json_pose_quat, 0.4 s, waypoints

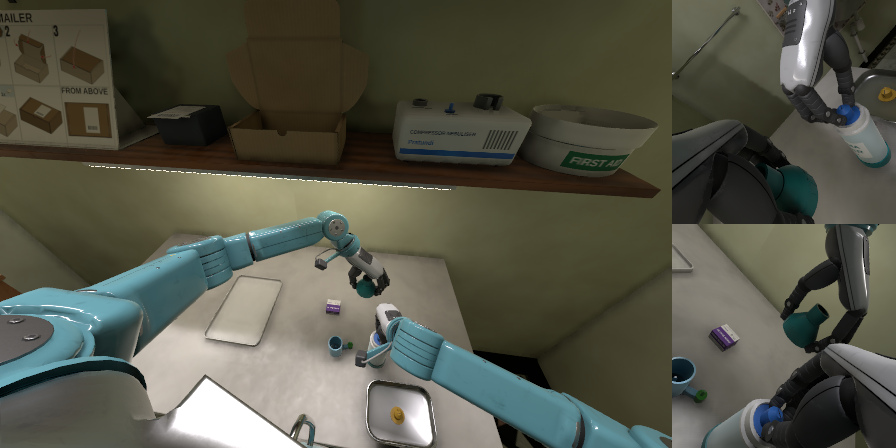R 385 45 944, 0 0 -100, 91 41 0, 10, tips 15 33 125, 21 60 126, 4 55 125. L 479 125 970, 0 0 -100, -17 98 0, 45, tips 15 -16 124, 21 -76 125, 4 -77 125. Base. Camera 106 37 1514, 69 34 -64, 44 -90 0
{"right": {"position": [0.385, 0.045, 0.944], "rotation": [0.000, 0.541, 0.841, 0.001], "gripper": 0.010, "thumb": [0.015, 0.033, 0.125], "index": [0.021, 0.060, 0.126], "middle": [0.004, 0.055, 0.125]}, "left": {"position": [0.479, 0.125, 0.970], "rotation": [0.001, 0.088, -0.996, 0.000], "gripper": 0.045, "thumb": [0.015, -0.016, 0.124], "index": [0.021, -0.076, 0.125], "middle": [0.004, -0.077, 0.125]}, "base": [0.000, 0.000, 0.000]}

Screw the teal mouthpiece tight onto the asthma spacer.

{"right": {"gripper": 0.013, "thumb": [0.015, 0.031, 0.125], "index": [0.021, 0.061, 0.126], "middle": [0.004, 0.056, 0.125]}, "left": {"gripper": 0.030, "thumb": [0.018, -0.050, 0.114], "index": [0.020, -0.054, 0.120], "middle": [0.005, -0.063, 0.121]}}
